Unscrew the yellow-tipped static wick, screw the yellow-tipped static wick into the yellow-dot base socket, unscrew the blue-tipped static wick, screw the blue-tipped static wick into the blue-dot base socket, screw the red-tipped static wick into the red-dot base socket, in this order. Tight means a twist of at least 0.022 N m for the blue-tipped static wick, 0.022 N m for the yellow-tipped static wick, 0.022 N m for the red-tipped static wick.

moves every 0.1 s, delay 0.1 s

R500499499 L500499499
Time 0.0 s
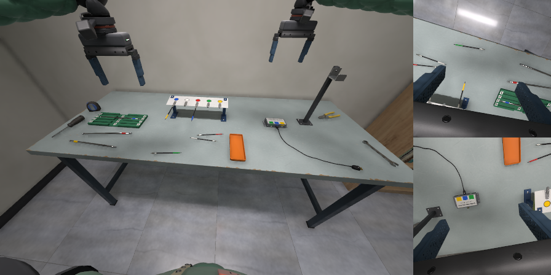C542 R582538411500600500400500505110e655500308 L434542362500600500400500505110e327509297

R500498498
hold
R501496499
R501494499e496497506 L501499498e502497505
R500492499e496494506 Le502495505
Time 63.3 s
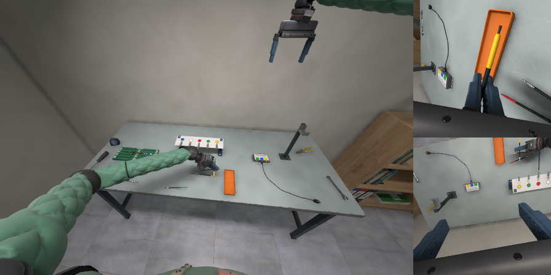C542 R582538410500600500400500505110e655501307 L519694391573568494433574507005e376632326

L504503539e530500518
L502499529e523499515
L501499520e520501511
L499499511e514502506
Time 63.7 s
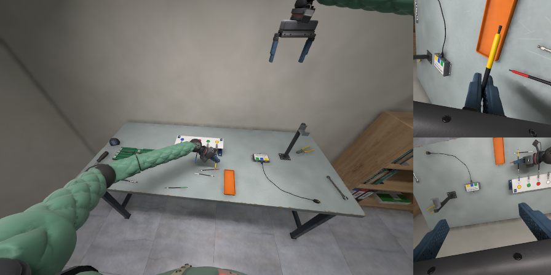C542 R581538409500600500400500505110e655501306 L522696406573569495432573507005e384631332

hold
L499498499
hold
hold
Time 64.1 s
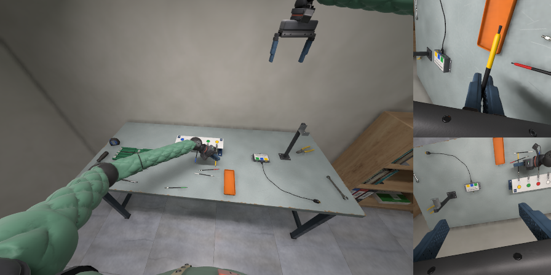C542 R581538409500600500400500505110e655501306 L522696408573569495432573507005e385631332

hold
hold
L498498499
hold
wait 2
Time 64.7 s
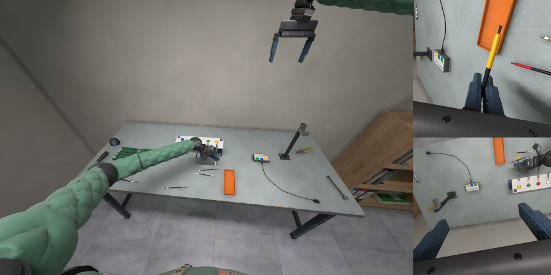C542 R581538409500600500400500505110e655501306 L521696408573569495432573507005e385631332

R499498498 L499499501
L499499503
L500498503
L500498503
L499498503501500500500
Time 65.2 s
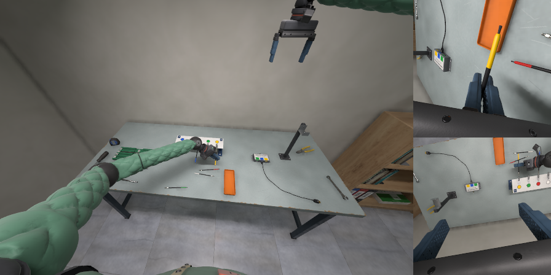C542 R582538409500600500400500505110e655501306 L522696409573569495432573507005e386631332

L499499502
L498499501501500503500
L498500501501500507500
L496501500502500516500
